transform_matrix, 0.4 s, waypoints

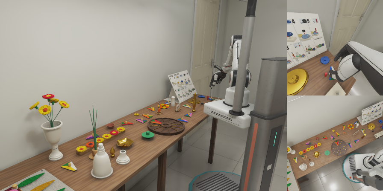R 666 -428 151, 22 29 -93, 80 -61 0, 27, tips 21 33 176, 21 101 178, 9 61 105, -14 57 94, -31 55 85. Base. Camera -822 1272 681, 82 -49 -29, -51 -86 1
matrix: 0.564 0.796 0.221 0.666 0.740 -0.606 0.292 -0.428 0.366 -0.001 -0.930 0.151; gripper: 0.027; thumb: 0.021 0.033 0.176; index: 0.021 0.101 0.178; middle: 0.009 0.061 0.105; ring: -0.014 0.057 0.094; little: -0.031 0.055 0.085
base: 0.000 0.000 0.000

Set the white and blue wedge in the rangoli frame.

matrix: 0.391 0.910 0.137 0.657 0.846 -0.414 0.335 -0.462 0.362 -0.015 -0.932 0.076; index: 0.021 0.100 0.178; middle: 0.009 0.062 0.105; little: -0.030 0.056 0.085
